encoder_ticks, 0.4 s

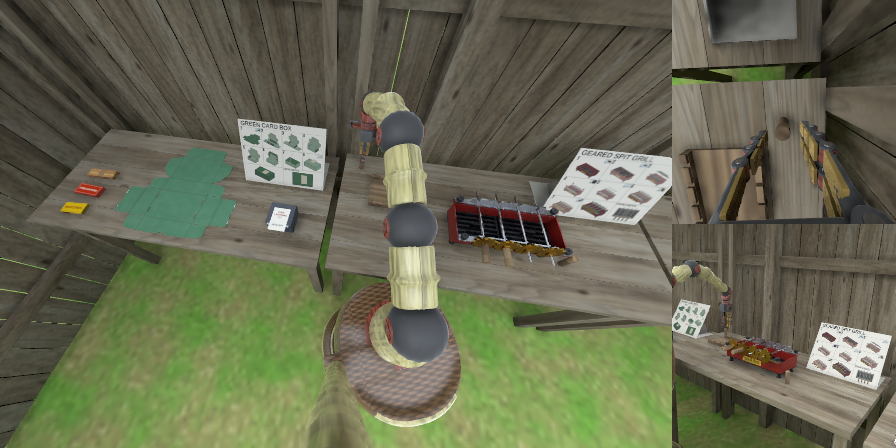R joints 8 65 -4 58 0 60 102, 828 -109 87, -1 0 -100, 94 -35 -1, 52. Torso joints 265. Base. Camera 46 179 918, 46 -9 -88, -18 -98 0
2137,2792,2007,2705,2048,2735,3213,52,265,0,0,2048

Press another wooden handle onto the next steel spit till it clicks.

2135,2801,2019,2709,2048,2704,3216,52,265,0,0,2048
